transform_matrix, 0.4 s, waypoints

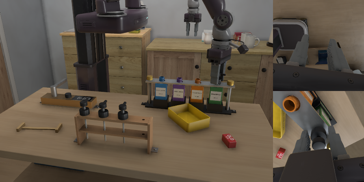R 520 -271 133, 0 0 -100, 41 91 0, 39. L 364 367 202, 0 0 -100, 99 -17 0, 39. Base. Camera 482 -1217 453, -27 89 -38, 96 29 -2
right matrix: -0.911 0.412 -0.001 0.520 0.412 0.911 -0.001 -0.271 0.001 -0.001 -1.000 0.133; gripper: 0.039
left matrix: 0.171 0.985 0.002 0.364 0.985 -0.171 0.002 0.367 0.003 0.002 -1.000 0.202; gripper: 0.039
base: 0.000 0.000 0.000

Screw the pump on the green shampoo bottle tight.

right matrix: -0.870 0.492 -0.004 0.520 0.492 0.870 0.000 -0.271 0.003 -0.002 -1.000 0.133; gripper: 0.024
left matrix: 0.171 0.985 0.002 0.365 0.985 -0.171 0.002 0.367 0.002 0.002 -1.000 0.202
